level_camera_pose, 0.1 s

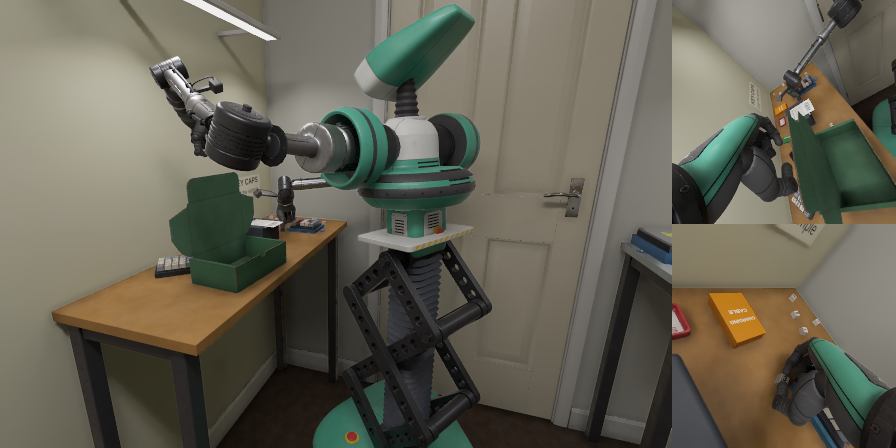R -218 387 1355, 0 100 0, -15 0 99, 4, tips 18 32 106, 19 59 108, 7 43 72, -10 40 64, -21 39 58. L -338 66 929, -1 100 1, -20 1 -98, 16, tips 17 -25 107, 17 -69 108, 7 -43 74, -10 -40 66, -21 -39 60. Base. Camera 392, 0 26 97, 100 0 0
R445597589500600500485500599004t500500500i500500500m500500500r500500500l500500500 L416516482499600501480501402016t500500500i500500500m500500500r500500500l500500500 B500500500

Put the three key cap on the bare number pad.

R445597589500600500485500599000t501505498i501493497m500500497r500500497l501501497 Li499500500l500500499
